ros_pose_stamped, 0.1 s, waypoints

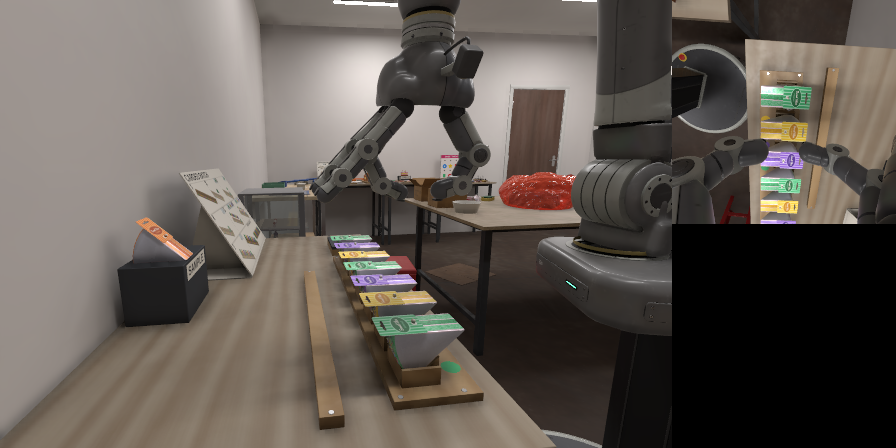R 428 248 1022, 2 1 -100, 95 31 2, 30, tips 0 -28 158, 30 123 159, 0 26 161, -30 125 157. Base. Camera 453 682 1071, 18 -96 -19, -98 -18 -1
pose: {position: {x: 0.4276, y: 0.2475, z: 1.0221}, orientation: {x: 0.586, y: 0.810, z: 0.008, w: 0.005}}
gripper: {position: 0.0304}
thumb: {thumb_x: 0.0000, thumb_y: -0.0281, thumb_z: 0.1581}
index: {index_x: 0.0303, index_y: 0.1227, index_z: 0.1589}
middle: {middle_x: 0.0000, middle_y: 0.0257, middle_z: 0.1606}
ring: {ring_x: -0.0303, ring_y: 0.1248, ring_z: 0.1568}
base: {forward: 0.0000, left: 0.0000, turn_left: 0.000}

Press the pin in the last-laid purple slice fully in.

pose: {position: {x: 0.4276, y: 0.2477, z: 1.0211}, orientation: {x: 0.583, y: 0.812, z: 0.006, w: 0.000}}
gripper: {position: 0.0307}
thumb: {thumb_x: 0.0000, thumb_y: -0.0281, thumb_z: 0.1582}
index: {index_x: 0.0303, index_y: 0.1252, index_z: 0.1564}
middle: {middle_x: 0.0000, middle_y: 0.0258, middle_z: 0.1605}
ring: {ring_x: -0.0303, ring_y: 0.1252, ring_z: 0.1571}
base: {forward: 0.0009, left: 0.0000, turn_left: 0.000}
